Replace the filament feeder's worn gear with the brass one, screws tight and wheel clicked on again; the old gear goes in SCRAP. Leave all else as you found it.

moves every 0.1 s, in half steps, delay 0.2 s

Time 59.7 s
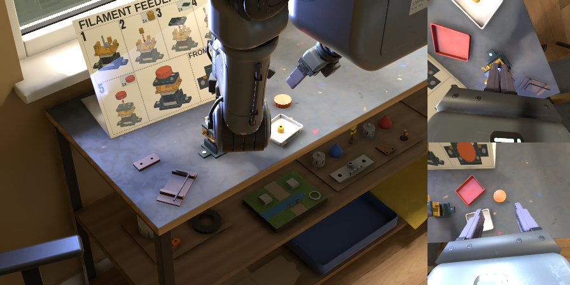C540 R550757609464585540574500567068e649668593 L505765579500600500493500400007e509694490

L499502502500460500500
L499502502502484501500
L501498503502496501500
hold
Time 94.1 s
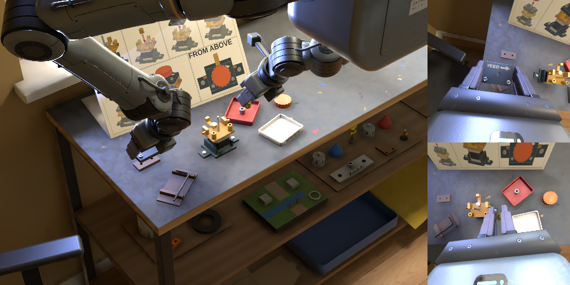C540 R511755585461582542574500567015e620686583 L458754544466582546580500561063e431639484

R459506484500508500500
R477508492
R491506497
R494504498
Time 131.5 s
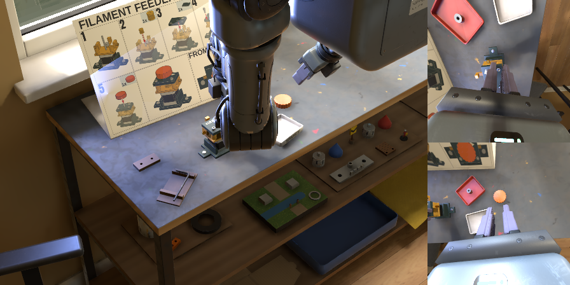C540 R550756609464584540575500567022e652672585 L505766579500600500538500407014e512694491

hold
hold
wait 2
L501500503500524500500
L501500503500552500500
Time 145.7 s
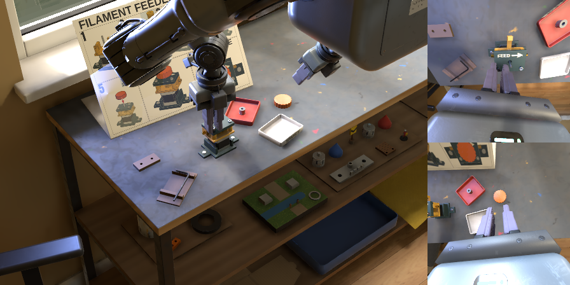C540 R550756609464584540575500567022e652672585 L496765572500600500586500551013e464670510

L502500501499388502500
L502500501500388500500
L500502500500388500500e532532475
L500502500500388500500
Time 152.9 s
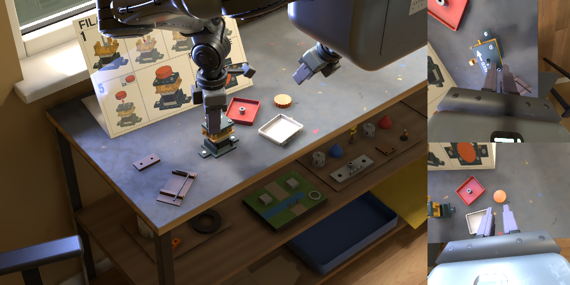C540 R550756609464584540575500567022e652672585 L496765572500600500527500404013e460656521

L500500500500388500500
L500500500499388502500
L500500500499386502500
L500500500500388500500
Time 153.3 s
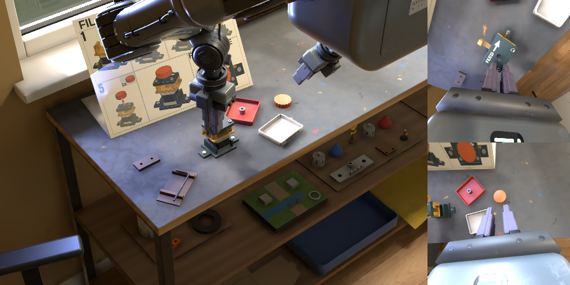C540 R550756609464584540575500567022e652672585 L496765572500600500590500457013e461663515

L500502500500388500500
L500502500500388500500
L502500501500388500500
L500500500500388500500
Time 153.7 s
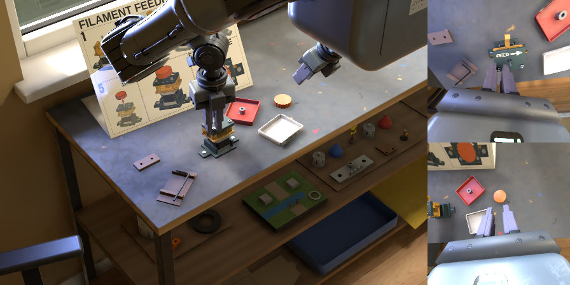C540 R550756609464584540575500567022e652672585 L495765572500600500591500541013e464670510

L499500502500388500500
L500500500500388500500e529532476
L500500500500388500500
L500502500499388502500
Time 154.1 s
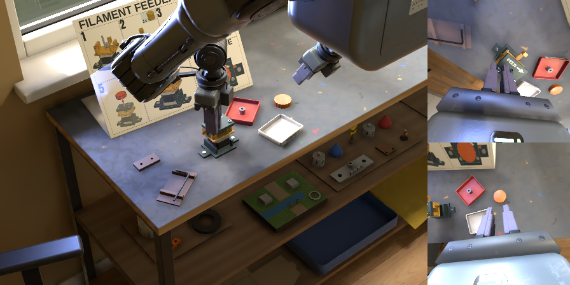C540 R550756609464584540575500567022e652672585 L496765572501600500528500596013e468676506

L500500500499388502500
L502500501500388500500
L500500500500388500500
L500500500500388500500
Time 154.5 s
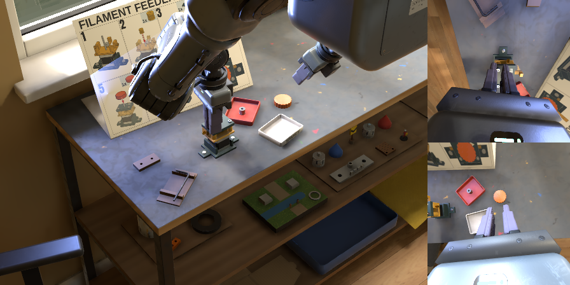C540 R550756609464584540575500567022e652672585 L495765572500600500445500584013e476682501

L502500501500388500500
L500500500500388500500
L500500500499388502500
L500500500499388502500
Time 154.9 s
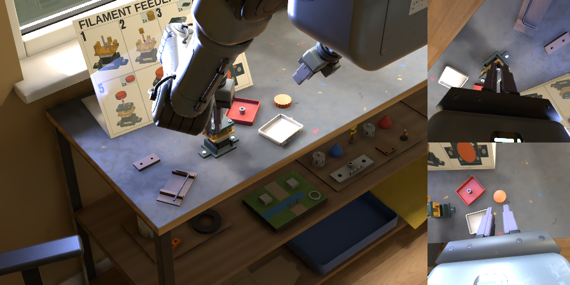C540 R550756609464584540575500567022e652672585 L496765572501600500401501512013e485688496

L500500500502388501500
L500500500502388501500
L500500500499388502500
L499500502499390502500
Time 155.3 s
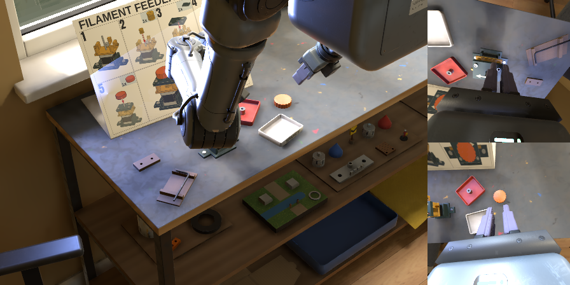C540 R550756609464584540575500567022e652672585 L496765572500600500426500432013e496693490

L499500502502390501500
L500500500502394501487
L502500501501424503500
L502500501501460503500
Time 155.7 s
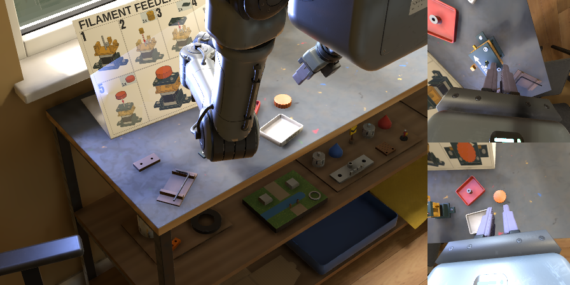C540 R550756609464584540575500567022e652672585 L495766572501600500504500400013e504695485

L498500499500484500500
L498500499500496500500
hold
hold
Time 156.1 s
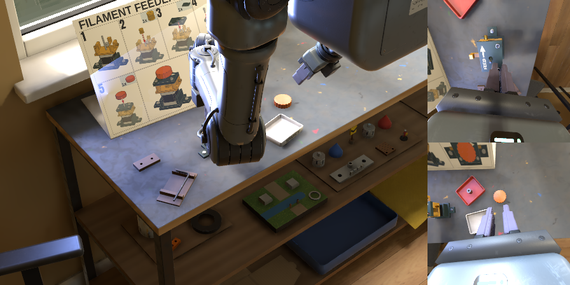C540 R550756609464584540575500567022e652672585 L496766572500600500542500409007e506695484

hold
hold
L497500501500524500500
L497500501500552500500
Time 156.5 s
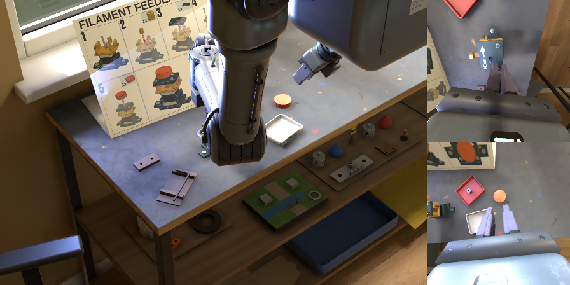C540 R550756609464584540575500567022e652672585 L496765572500600500542500409006e506695484

L499500502500580500500
L499500502500602500500e472494514
L499500502500612500500
L499500502501614503500
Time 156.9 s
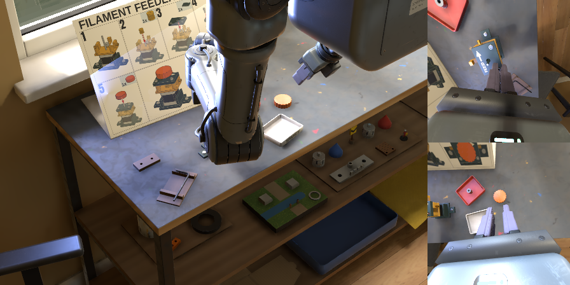C540 R550757609464584540575500567022e652672585 L496765572500600500507500400006e504695485

L499500502501614503500
L499500502500614500500e453486527
L499500502500614500500
L499500502500614500500
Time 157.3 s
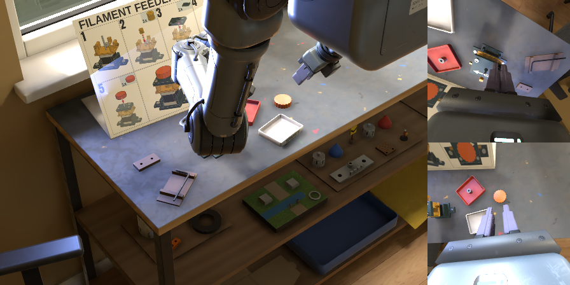C540 R550757609464584540575500567022e652672585 L496765572500600500429500429006e498693489

L499500502502614501500
L499500502502614501500
L500500500499614502500
L498500499499614502500
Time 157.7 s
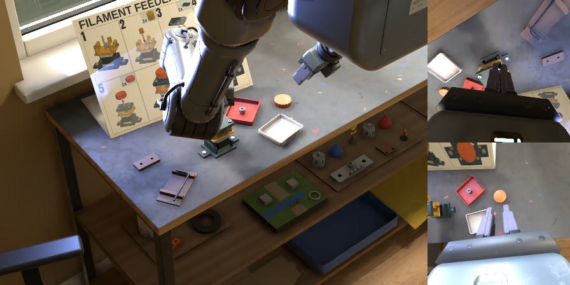C540 R550756609464584540575500567022e652672585 L496765572501600500400501508006e487689495

L498500499500616500500
L497500501500614500500
L497500501500614500500
L497500501502614501500
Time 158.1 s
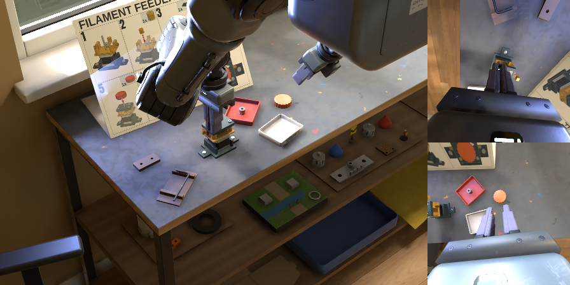C540 R550757609464584540575500567022e652672585 L496766572500600500441500581006e476683500

L497500501502614501500
L497500501502614501500
L497500501499614502500
L499500502499614502500
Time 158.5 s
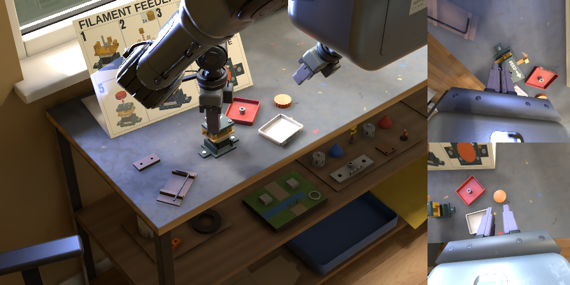C540 R550757609464584540575500567022e652672585 L496766572501600500524500597006e469677505

L499500502502614501500
L499500502502612501500
L499500502500614500500
L499500502500614500500
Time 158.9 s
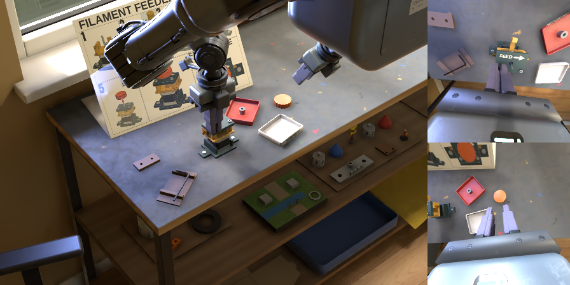C540 R550757609464584540575500567022e651672585 L496766572500600500589500545006e464670510

L499500502502614501500
L499500502502614501500
L499500502500614500500
L499500502500612500500
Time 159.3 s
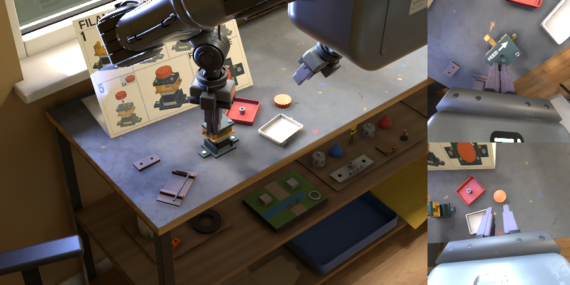C540 R550757609464584540575500567022e652672585 L496766572500600500592500461006e461663515

L499500502500612500500
L500500500500608500510
L500500500502578501507
L500500500502544501500
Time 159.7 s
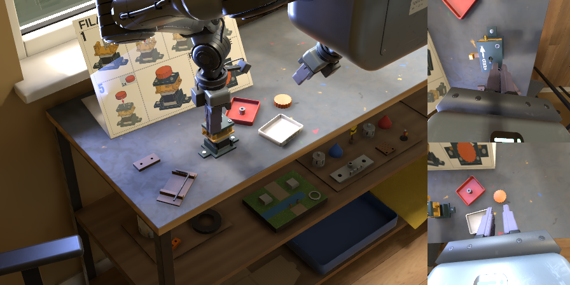C540 R550757609464584540575500567022e652672585 L496766572500600500530500405006e460656521

L500500500500518500500
hold
hold
hold
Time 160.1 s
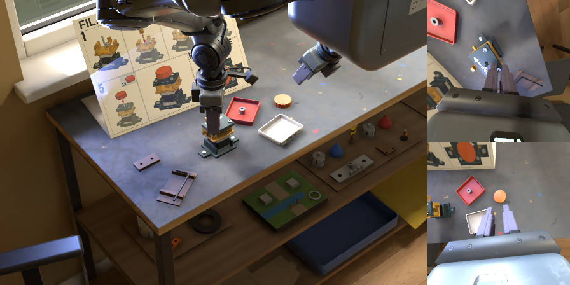C540 R550756609464584540575500567022e652672585 L496766572500600500491500400013e460652524

hold
L500500500500476500500
L500500500500448500500
L498502499500422500500e501530477
L499500502500400500500
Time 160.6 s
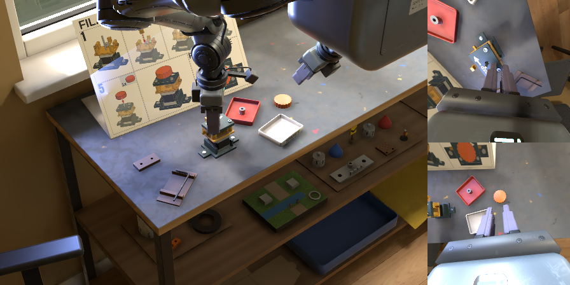C540 R550756609464584540575500567022e652672585 L496766572500600500498500400013e460653524

L500500500500390500500
L500500500500386500500
L500500500500386500500
L500500500500388500500
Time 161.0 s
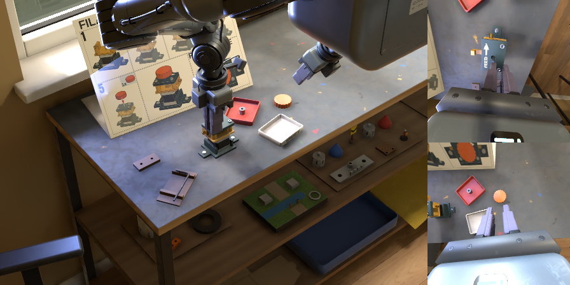C540 R550756609464584540575500567022e652672585 L496766572500600500564500423013e460659518

L500502500500388500500
L500502500500388500500
L500500500500388500500
L500500500500388500500
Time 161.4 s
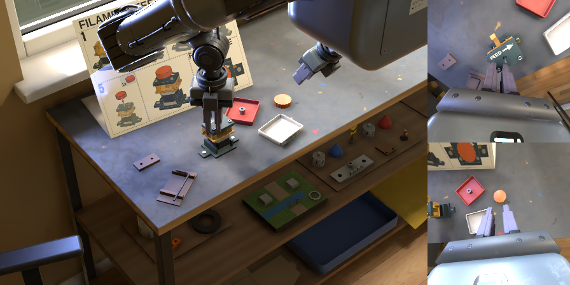C540 R550756609464584540575500567022e652672585 L496766572500600500600500499013e462666513

L500500500498388499500
L500500500500388500500
L500500500499388502500
L500500500500388500500
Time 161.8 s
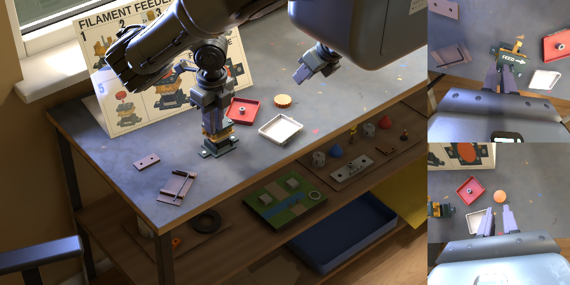C540 R550756609464584540575500567022e652672585 L496766572501600500565500576013e466673508

L501500503500388500500
L500500500500388500500e535532478
L502500501500388500500
L501502498500388500500
